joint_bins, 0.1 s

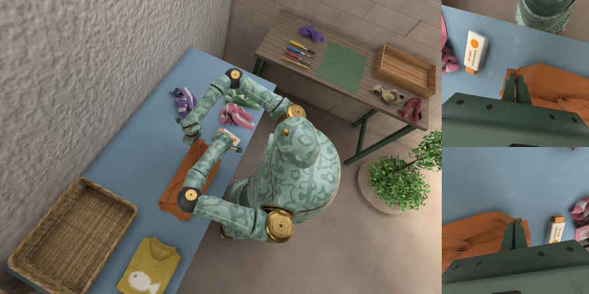R joints 111 20 -112 93 -112 99 49, 499 -115 130, -4 -19 -98, -17 -97 19, 3. L joints 103 5 -99 110 113 -83 120, 343 -83 133, -3 -18 -98, 17 97 -19, 5. Torso joints 275. Base. Camera 340 382 1148, 1 -44 -90, -96 -26 12

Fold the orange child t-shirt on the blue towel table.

129 125 128 125 129 131 126 12 129 131 129 131 129 128 128 0 128 128 128 128
